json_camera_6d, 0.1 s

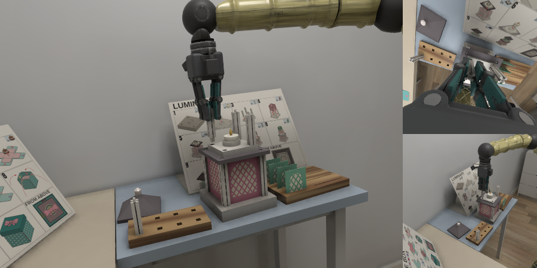R 21 -54 713, 10 98 20, 93 -16 33, 15. Camera 335, -10 -97 -20
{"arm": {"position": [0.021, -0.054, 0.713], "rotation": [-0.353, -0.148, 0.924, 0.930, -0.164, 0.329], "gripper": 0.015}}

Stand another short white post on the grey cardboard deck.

{"arm": {"position": [0.021, -0.046, 0.714], "rotation": [-0.353, -0.148, 0.924, 0.930, -0.164, 0.329], "gripper": 0.007}}
